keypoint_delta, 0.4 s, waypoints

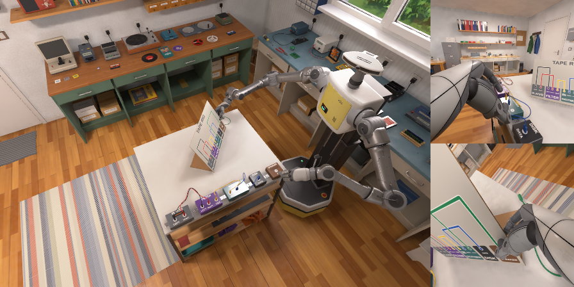R 13 1307 1224, 1 42 -91, -85 48 22, 0, tips 19 45 122, 20 59 123, 7 48 68, -11 46 60. L 359 1156 680, -54 71 45, 83 37 42, 14, tips 16 -29 122, 17 -73 124, 7 -47 80, -11 -44 71. Base. Camera 1408, -1 79 61, 100 2 0

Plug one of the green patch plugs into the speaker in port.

R543501466480496498474501504t502517492i502484491m500500500r500500500 L500500500t500500500i500500500m500500499r500500500 B500500500
